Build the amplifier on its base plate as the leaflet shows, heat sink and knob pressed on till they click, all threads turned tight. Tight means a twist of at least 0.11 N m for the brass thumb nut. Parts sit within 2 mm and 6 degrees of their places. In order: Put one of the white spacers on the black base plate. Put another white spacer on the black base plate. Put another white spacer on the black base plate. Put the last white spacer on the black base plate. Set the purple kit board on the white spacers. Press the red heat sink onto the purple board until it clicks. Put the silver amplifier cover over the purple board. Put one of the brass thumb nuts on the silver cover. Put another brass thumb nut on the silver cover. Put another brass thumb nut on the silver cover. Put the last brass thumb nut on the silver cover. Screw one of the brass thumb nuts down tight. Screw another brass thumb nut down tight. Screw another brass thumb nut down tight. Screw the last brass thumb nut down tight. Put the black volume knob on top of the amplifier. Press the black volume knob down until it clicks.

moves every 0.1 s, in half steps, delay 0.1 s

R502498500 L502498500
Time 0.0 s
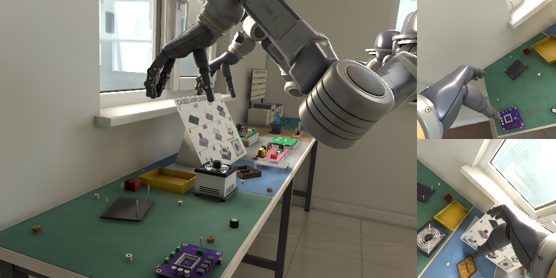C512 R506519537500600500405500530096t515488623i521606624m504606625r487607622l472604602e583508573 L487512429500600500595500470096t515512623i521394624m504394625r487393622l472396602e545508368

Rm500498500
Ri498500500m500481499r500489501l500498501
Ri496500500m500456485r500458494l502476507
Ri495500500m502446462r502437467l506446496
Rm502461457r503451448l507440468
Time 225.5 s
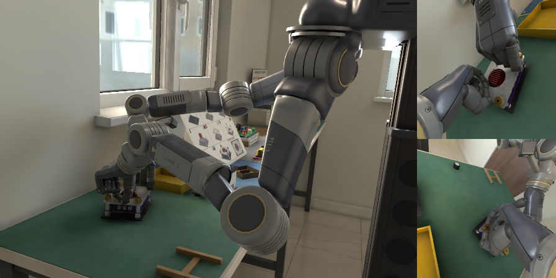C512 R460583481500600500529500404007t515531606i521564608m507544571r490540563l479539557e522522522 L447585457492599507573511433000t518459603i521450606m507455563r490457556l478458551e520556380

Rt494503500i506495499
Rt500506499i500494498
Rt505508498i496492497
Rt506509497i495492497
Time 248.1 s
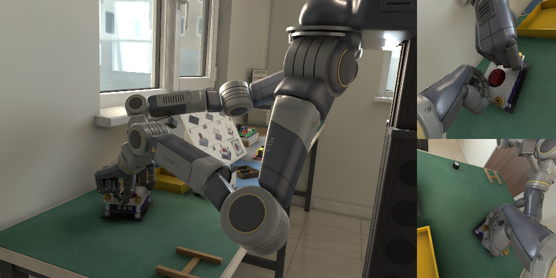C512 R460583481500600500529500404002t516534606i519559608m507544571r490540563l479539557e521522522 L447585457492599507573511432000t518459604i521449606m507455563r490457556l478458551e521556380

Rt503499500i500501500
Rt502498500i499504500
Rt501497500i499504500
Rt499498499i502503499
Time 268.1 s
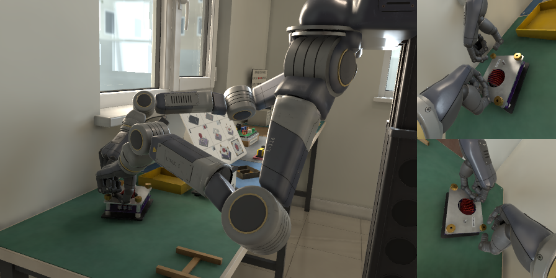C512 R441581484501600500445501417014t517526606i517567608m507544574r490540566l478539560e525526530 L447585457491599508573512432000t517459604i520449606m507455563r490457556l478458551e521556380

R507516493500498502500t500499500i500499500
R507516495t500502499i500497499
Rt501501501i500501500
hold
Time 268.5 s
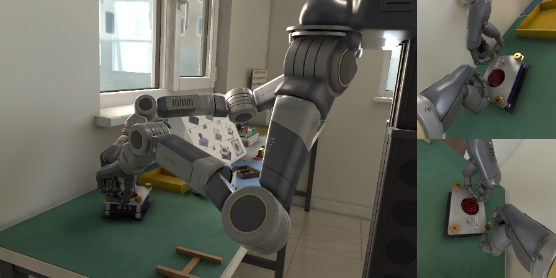C512 R442583483500600500446500416012t517527606i518565607m507543574r490540566l478539560e526528530 L447585457491599508573512432000t517459604i520449606m507455563r490457556l478458551e521556380

Rt500500501
Rt500502500i500499500
Rt500505500i501495501
Ri500495500
Rt500504500i500495500
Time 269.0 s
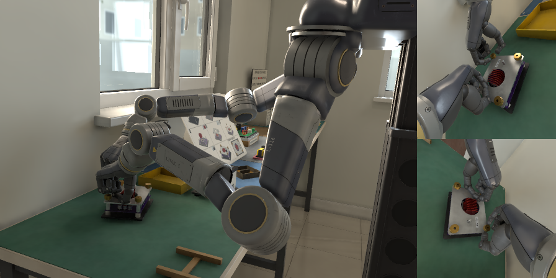C512 R442583483500600500446500416008t518530607i518563608m507544574r490540566l478539560e526528530 L447585457491599508573512432000t517459604i520449606m507455563r490457556l478458551e521556380

Ri501495500
Ri500499500
R500500500t500498499i500499499
Rt500502498i500495497m500500499r500500498l501501499
Rt501506497i502492496m500500497r500500497l501501497
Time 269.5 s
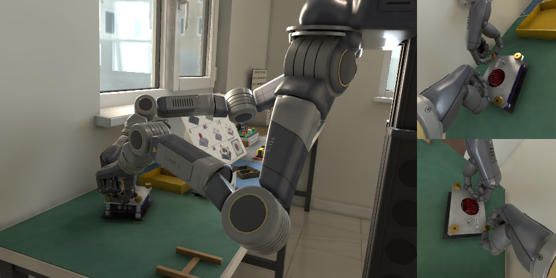C512 R442583483500600500445500416005t518532606i518561608m507544574r490540566l478539560e526528530 L447585457491599508573512432000t517459604i520449606m507455563r490457556l478458551e521556380

Rt501508496i502491495r500500497
Ri502490495m500500497r500500497l501500497
Rt500508497m500500497r500500497
Rm500500497r500500497l501500498
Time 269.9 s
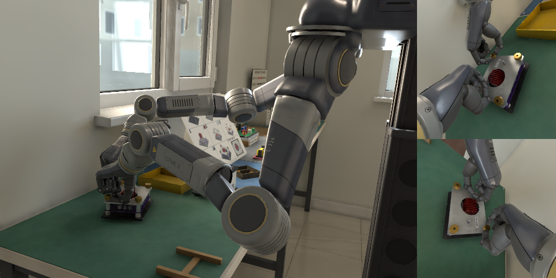C512 R442583483500600500445500416003t518534605i519559607m507544570r490540562l479540556e526528530 L447585457491599508573512432000t517459604i520449606m507455563r490457556l478458551e521556380

Rm500500497r500500497l500500498
Rm500500497l500500498
Rm500500497r500501497l500501498
hold
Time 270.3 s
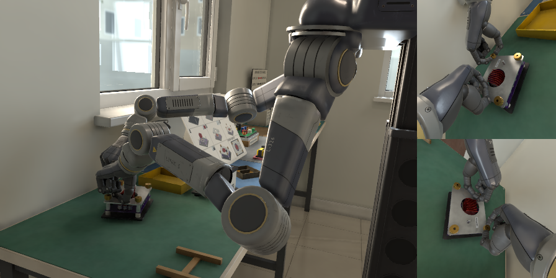C512 R442583483500600500445500416002t517534606i519559608m507544566r490540559l479540553e526528530 L447585457491599508573512432000t517459604i520449606m507455563r490457556l478458551e521556380

Rt501507496m500501498l500501498
hold
Rm500501498r500501499l500501499
hold
hold
Rr500502499
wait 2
Rt501508496i501493496m500500501r500499501l500500501
Rt500500499i500502499m500500502r500499502
Rt500498500i501505500m500500503r500499502l500499502
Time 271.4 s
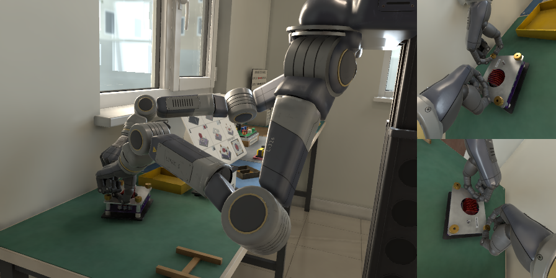C512 R442583483500600500445500416003t518534605i518559608m507545563r490542556l478542551e526528530 L447585457491599508573512432000t517459604i520449606m507455563r490457556l478458551e521556380

R500500500t497498500i504503500r500499502
Rt493499500i507500500m500500502r500500502l501499502
Rt490501500i508497500m500500502r500500502
Rt492502500i507496500r500500502
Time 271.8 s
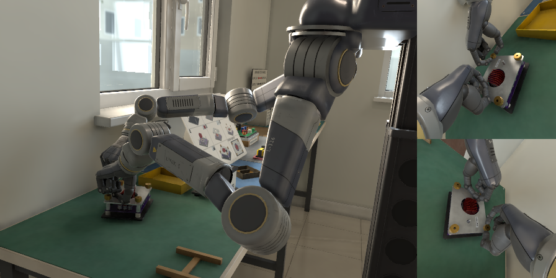C512 R442583483500600500445500416006t513532605i524562608m507545566r490542559l478540554e526528530 L447585457491599508573512432000t517459604i520449606m507455563r490457556l478458551e521556380

Rt498504499i502495499l500500501
Rt504509498i496491497m500500501
Rt507512496i493489495r500500501l500500501
Rt508508498
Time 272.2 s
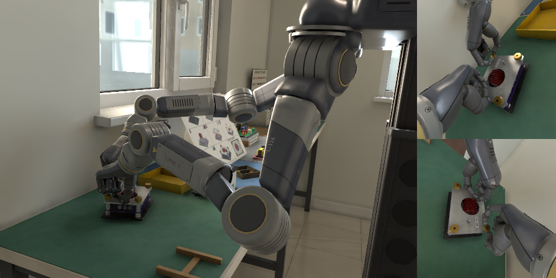C512 R442583483500600500446500416000t509537605i527557607m507545567r490542561l478540555e526528530 L447585457491599508573512432000t517459604i520449606m507455563r490457556l478458551e521556380

Ri496492496m500500501
Rt508507496
Ri496491495
Rt508508495l500500501
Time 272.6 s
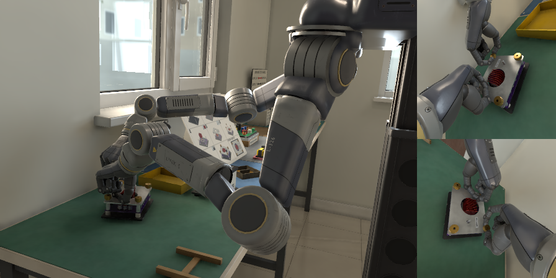C512 R442583483500600500445500416000t512537606i525557608m507545569r490542561l478540555e526528530 L447585457491599508573512432000t517459604i520449606m507455563r490457556l478458551e521556380

hold
Rt507510494i497491494r500500501
Rt507511494
hold
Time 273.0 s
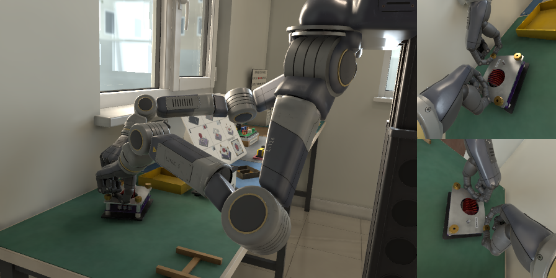C512 R442583483500600500446500416002t515535606i521558608m507545569r490542562l478540556e526528530 L447585457491599508573512432000t517459604i520449606m507455563r490457556l478458551e521556380

Rt501499500i500500499
Rt501498500i500503500
Rt501498499i500504500
Rt499498499i501503500
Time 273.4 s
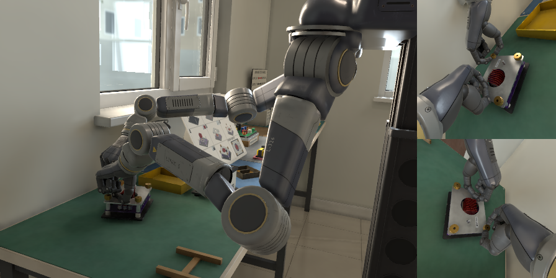C512 R442583483500600500446500416005t519533606i518561608m507545569r490542562l478540556e526528530 L447585457491599508573512432000t517459604i520449606m507455563r490457556l478458551e521556380

Rt494500500i505501500m500500501
Rt490501500i509498500
Rt489502500i509496500
Rt494503500i505495500
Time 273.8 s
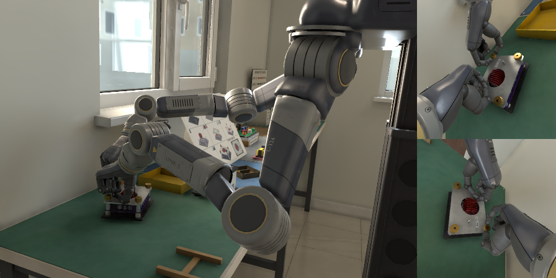C512 R442583483500600500446500416006t511533605i526562608m507545570r490542562l478540556e526528530 L447585457491599508573512432000t517459604i520449606m507455563r490457556l478458551e521556380

Rt501507499i499492498
Rt506511497i494489495
Rt508511496i494489495
Rt508507497i495492495
